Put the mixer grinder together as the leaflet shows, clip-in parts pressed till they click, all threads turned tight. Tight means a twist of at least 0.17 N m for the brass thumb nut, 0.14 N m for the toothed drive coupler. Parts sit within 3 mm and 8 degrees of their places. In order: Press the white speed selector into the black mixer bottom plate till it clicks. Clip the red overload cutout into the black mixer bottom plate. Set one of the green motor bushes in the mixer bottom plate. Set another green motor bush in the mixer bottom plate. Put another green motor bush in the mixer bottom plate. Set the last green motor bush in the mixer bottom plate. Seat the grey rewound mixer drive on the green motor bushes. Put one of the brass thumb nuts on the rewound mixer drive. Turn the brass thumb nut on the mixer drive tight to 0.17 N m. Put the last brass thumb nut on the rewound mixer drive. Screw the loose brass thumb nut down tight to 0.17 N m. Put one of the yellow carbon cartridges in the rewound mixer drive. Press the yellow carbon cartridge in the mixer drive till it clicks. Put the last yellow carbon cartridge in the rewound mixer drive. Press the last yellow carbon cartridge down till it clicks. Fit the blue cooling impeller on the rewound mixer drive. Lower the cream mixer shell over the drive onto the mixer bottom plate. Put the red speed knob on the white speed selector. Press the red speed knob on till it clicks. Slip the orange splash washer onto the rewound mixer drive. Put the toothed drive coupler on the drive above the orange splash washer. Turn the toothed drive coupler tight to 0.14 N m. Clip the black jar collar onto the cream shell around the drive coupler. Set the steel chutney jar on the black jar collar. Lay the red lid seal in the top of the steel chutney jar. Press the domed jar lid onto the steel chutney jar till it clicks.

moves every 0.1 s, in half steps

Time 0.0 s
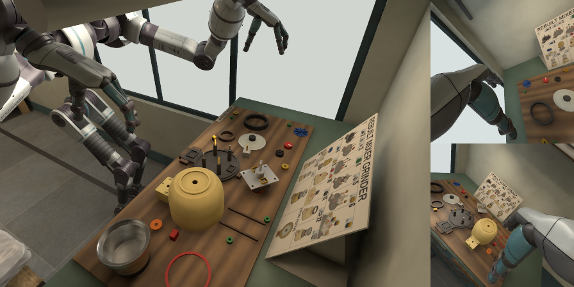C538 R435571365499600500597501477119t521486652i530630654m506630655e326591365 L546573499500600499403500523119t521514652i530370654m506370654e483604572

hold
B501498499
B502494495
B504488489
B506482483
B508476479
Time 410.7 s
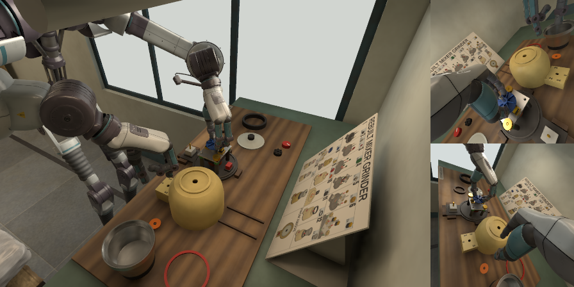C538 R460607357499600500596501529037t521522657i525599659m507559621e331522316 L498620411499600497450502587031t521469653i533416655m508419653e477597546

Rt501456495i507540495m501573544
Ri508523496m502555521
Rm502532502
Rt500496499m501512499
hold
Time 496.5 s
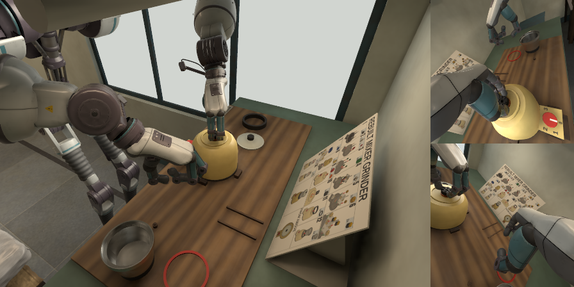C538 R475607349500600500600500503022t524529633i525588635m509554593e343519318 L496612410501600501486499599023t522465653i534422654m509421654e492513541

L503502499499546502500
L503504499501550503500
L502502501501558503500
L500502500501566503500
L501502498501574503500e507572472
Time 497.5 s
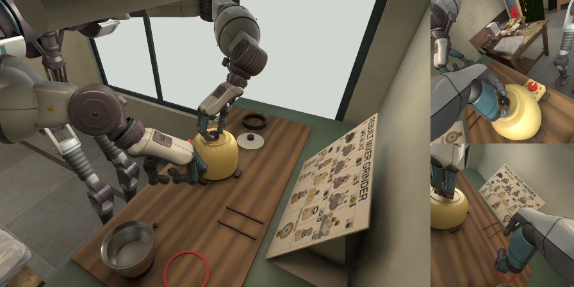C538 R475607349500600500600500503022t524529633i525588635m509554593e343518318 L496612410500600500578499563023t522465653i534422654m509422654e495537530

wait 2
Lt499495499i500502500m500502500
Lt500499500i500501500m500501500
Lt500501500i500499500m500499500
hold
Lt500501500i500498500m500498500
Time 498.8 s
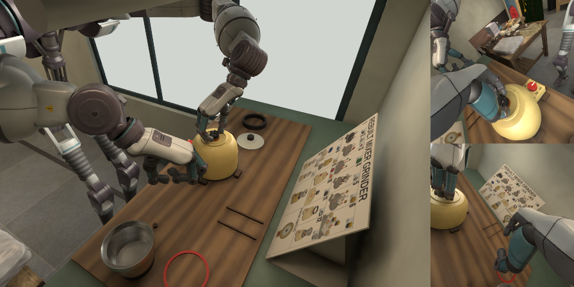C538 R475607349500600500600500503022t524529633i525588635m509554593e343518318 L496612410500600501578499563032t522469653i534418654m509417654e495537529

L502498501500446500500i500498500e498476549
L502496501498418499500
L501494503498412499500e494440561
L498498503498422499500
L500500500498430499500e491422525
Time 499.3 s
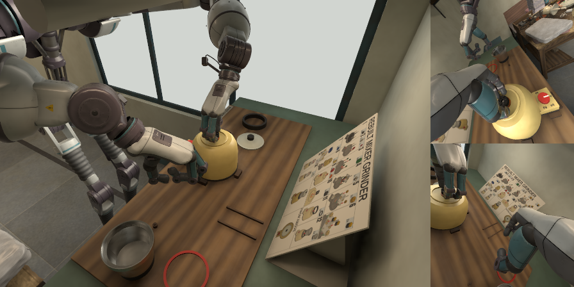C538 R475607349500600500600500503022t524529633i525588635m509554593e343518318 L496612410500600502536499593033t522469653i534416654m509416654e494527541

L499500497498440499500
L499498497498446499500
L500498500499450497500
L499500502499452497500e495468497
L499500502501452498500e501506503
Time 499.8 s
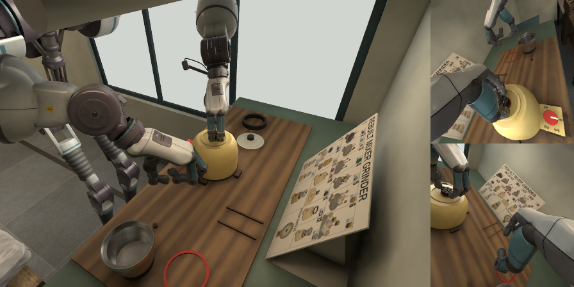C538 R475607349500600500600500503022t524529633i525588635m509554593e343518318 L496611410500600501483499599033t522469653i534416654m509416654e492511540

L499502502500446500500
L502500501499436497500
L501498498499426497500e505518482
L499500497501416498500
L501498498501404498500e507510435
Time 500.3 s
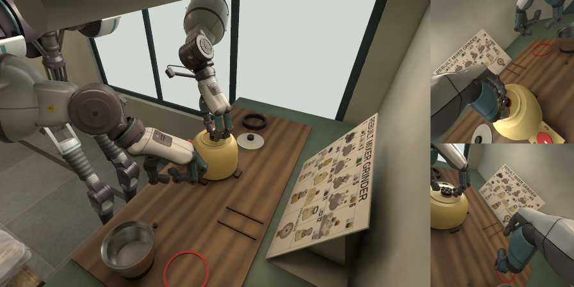C538 R475607349500600500600500503022t524529633i525588635m509554593e343518318 L496611410499600500432499574033t522469653i534416654m509416654e493517538

L498502499501392498500e504508406
L500500500502382497500e500506385
L498498499502378497500e495510374
L498502499504376497500e487506367
L498504499505374498500t500499500e483514374
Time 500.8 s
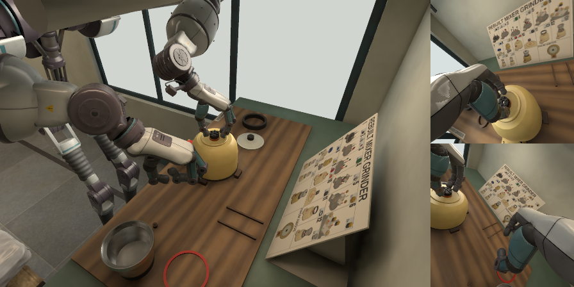C538 R475607349499600500600501503022t524529633i525588635m509554593e343519318 L496612410499600498401499483033t522470653i534416654m509416654e493519513

R500498500500500500500 L498498499505374498500e479516385
R500502500 L496500500504398500500e480504409
L497502501504442500500e486490444
L499498502
hold
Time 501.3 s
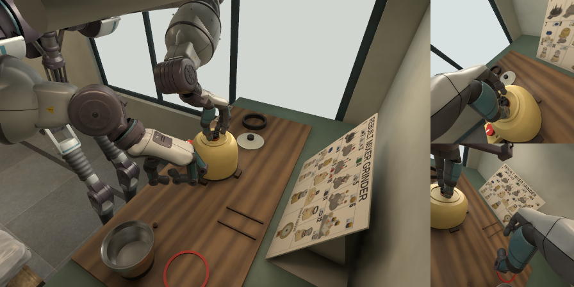C538 R475607348499600500600501503022t524529633i525588635m509554593e343518318 L496612410500600500435500424033t522469653i534416654m509416654e489520495

hold
hold
hold
Lt499500500
L500502500
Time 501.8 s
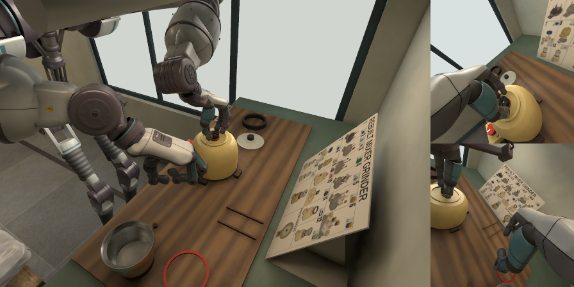C538 R475607349499600500600501503022t524529633i525588635m509554593e343518318 L496612410500600500435500424033t521469653i534416654m509416654e489520495

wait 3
Lt500498500
R500500500 Lt500494500i500504501m500504501
hold
Lt500500499i500505500m500504500
Lt500501500i500506500m500506500
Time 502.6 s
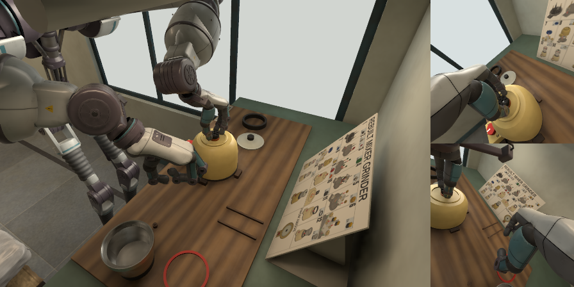C538 R475607349499600500600501503022t524529633i525588635m509554593e343518318 L496612410500600500435500424027t521467654i534420655m509419655e489520495

Li500507500
Lt500499500i500501500m500501500
Lt501494499i499501499m500500499
Lt501489497i499502498m500502498
Lt501487497i499505498m500504498
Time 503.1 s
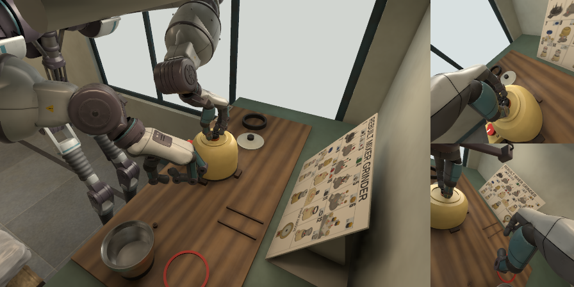C538 R475607349499600500600501503022t524529633i525588635m509554593e343518318 L496612410500600500435500424025t521468653i534422655m509422655e489520495

L500500500500504500500
L502500501500544500500i499506499m500505498
L502502501500590500500e509466558
L502502501499618502500
L502502501499624502500e512462605
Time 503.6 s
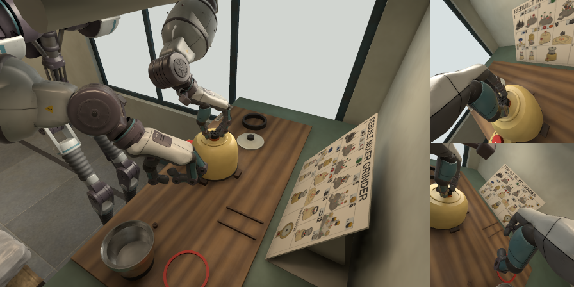C538 R475606349500600500600500503022t524529633i525588635m509554593e343518318 L496612410500600501406501465023t521466653i534423655m509422654e491515504

L502504501499626502500
L500502500499626502500e509484624
L499504502498622503500e505492622
L499502502498616503500e499490605
L501502503496602503500
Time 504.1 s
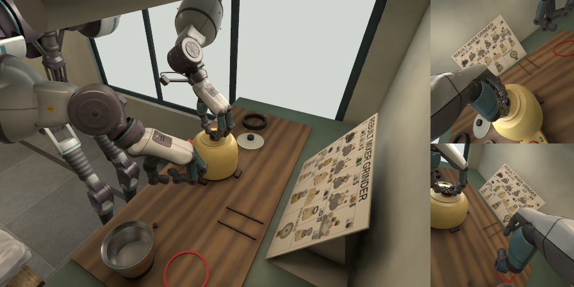C538 R475607349499600500600501503022t524529633i525588635m509554593e343519318 L496612410501600502423499564023t522466653i534423655m509422654e492510531

L501504503496588503500e493486549
L501504503498576503500e497496535
L500502500500566504500e500506525
L500504500498556503500e504530521
L502502501499548502500e505538519
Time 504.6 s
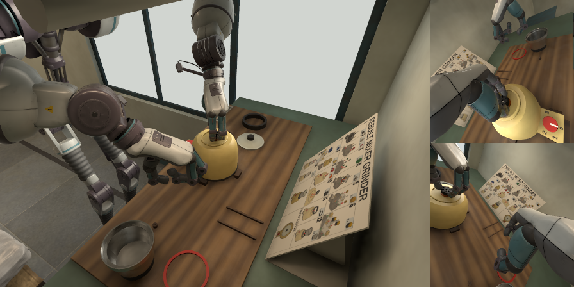C538 R475607349499600500600501503022t524529633i525588635m509554593e343518318 L496612410501600501477499597023t522466653i534422655m509422654e492510540

L500502500499544502500
L500504500501544503500
L500504500501550503500
L500504500501556503500
L500504500501564503500t499490498i499506498m500504499
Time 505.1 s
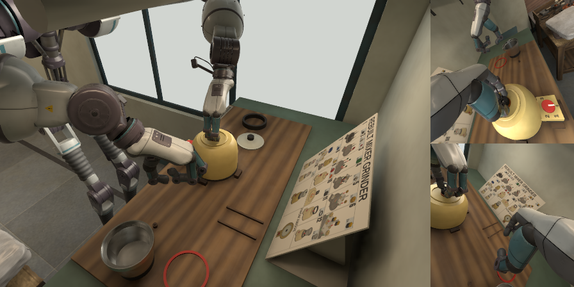C538 R475607349499600500600501503022t524529633i525588635m509554593e343518319 L496612410501600501518499598023t522466653i534422655m509422654e493523542

L500504500501570503500e507568474
L500504500501582503500
L500504500501592503500e507552430
L500504500501574503500
L498502499502538501500
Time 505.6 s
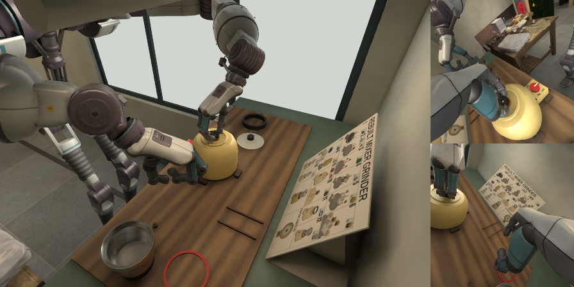C538 R475607349499600500600501503022t524529633i525588635m509554593e343519318 L496612410501600499575500566023t522465653i534422655m509422654e495537531

hold
hold
hold
Lt499493498i499504499m500503499
Lt500498500i500501500m500501500
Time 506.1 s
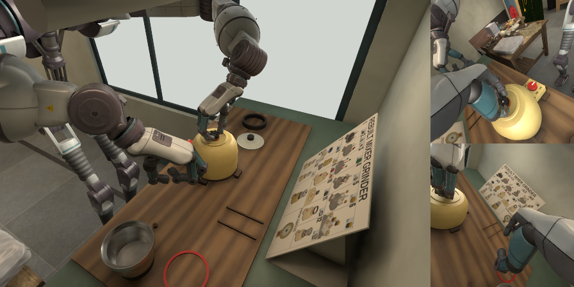C538 R475607349499600500600501503022t524529633i525588635m509554593e343518318 L496612410501600500578499562023t521466653i534423655m509422654e495537530

Lt501500500i500499500m500499500
Lt500501500
Li500499500m500499500
Lt500501500i500498500m500499500
Lt500503500i500496500m500496500
Lt500504500m500495500
Lt500502500i500497500
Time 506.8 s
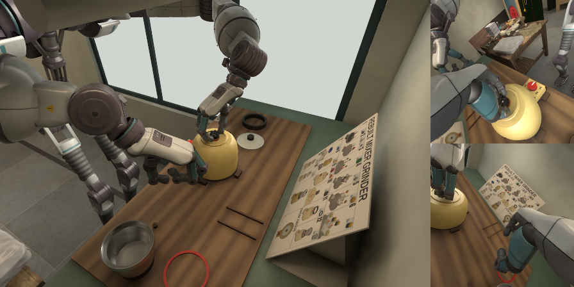C538 R475607349499600500600501503022t524529633i525588635m509554593e343518318 L496612410501600500578499562032t521470653i534418655m509417654e495537530

Lt500499500i500497500
L500500500500488500500
L503500499500454500500e498480540
L502498501500422500500t500499500
L501496503498412499500e493444565
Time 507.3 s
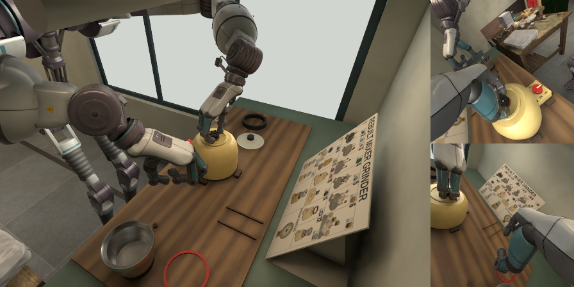C538 R475607348499600500600501503022t524529633i525588635m509554593e343518318 L496612410501600501558498581034t521469653i534415655m509415654e495533536

L499496502498418499500
L500498500498428499500e491424525
L499500497498438499500
L499500497497446498500
L498500499498452499500
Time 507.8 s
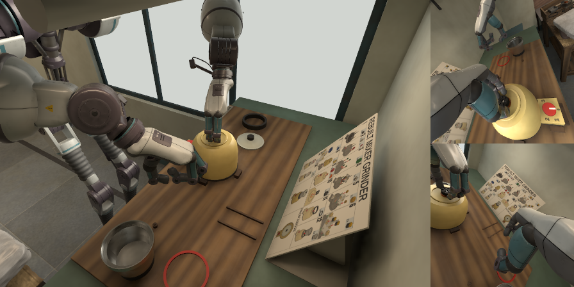C538 R475607349499600500600501503022t524529633i525588635m509554593e343518319 L496612410500600501501499600033t521469653i534415655m509415654e493516541

L499498502498454499500e496474500
L499498502501452498500
L501502503501446498500
L501498498501440498500
L501500498498430499500
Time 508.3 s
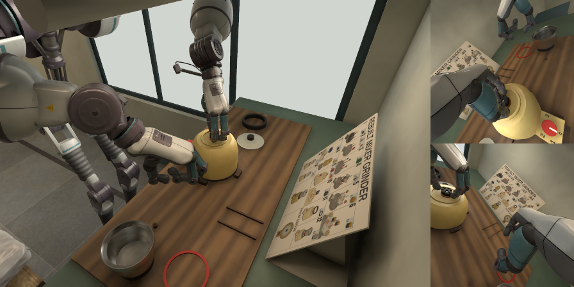C538 R475607349499600500600501503022t524529633i525588635m509554593e343518319 L496612410500600501458499591033t521469653i534415655m509415654e492514540

L499500497499418497500
L500500500499404497500e507518442
L498498499501392498500
L499500497501384498500e501506391
L497500496503378499500
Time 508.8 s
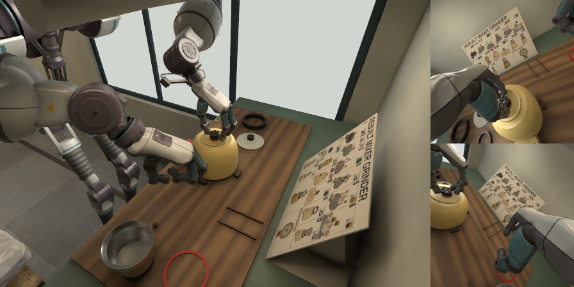C538 R475607349499600500600501503022t524529633i525588635m509554593e343518318 L496612410499600499404499529033t521469653i534415655m509415654e494519526

L498500499504376497500e489504368
L497502501505374498500e484506372
L497500501505374498500e481518382
L497502501504390500500e479506399
L497502501504434500500
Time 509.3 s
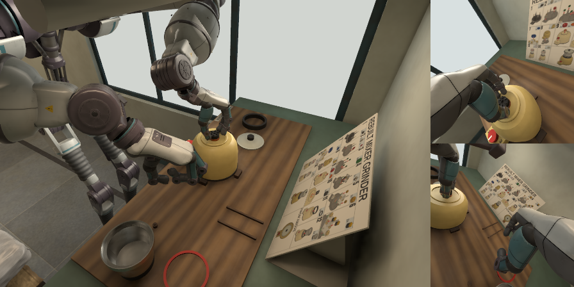C538 R475607348499600500600501503022t524529633i525588635m509554593e343518318 L496612410500600498427499432034t521469653i534415655m509415654e491522499

L498498499504474500500
hold
hold
hold
hold
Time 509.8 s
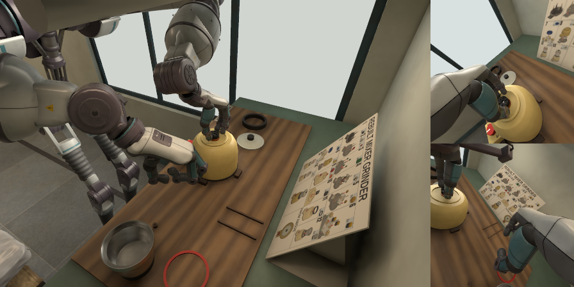C538 R475607349499600500600501503022t524529633i525588635m509554593e343518318 L496612410500600500435500424034t521469653i534415655m509415654e490521495

Lt500497500i500503500m500502500
Lt500494500i500506500m500505500
hold
Lt500500499i500506500m500505500
Li500506500m500505500
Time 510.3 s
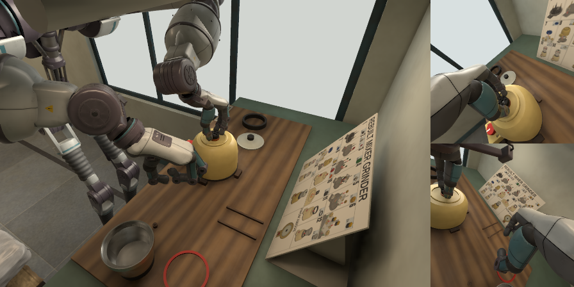C538 R475607349499600500600501503022t524529633i525588635m509554593e343518318 L496612410500600500435500424026t521467654i534421655m509420655e490521495

Lt500495499i499502499m500501499
Lt501489499i499502499m500501499
Lt501485497i499503498m500502498
L500500500500514500500m499504499e501488507
L501502503500558500500i499505498
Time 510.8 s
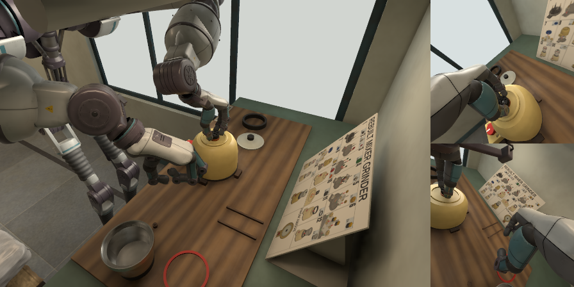C538 R475607348499600500600501503022t524529633i525588635m509554593e343518318 L496612410500600500433500426024t522465653i534421655m509420654e490520495

L503502504500600500500m500505498e510460568
L503504504499622502500i499505499
L503502504499626502500e513466613
L501502503499626502500e511476623
L502504501499626502500e507486623
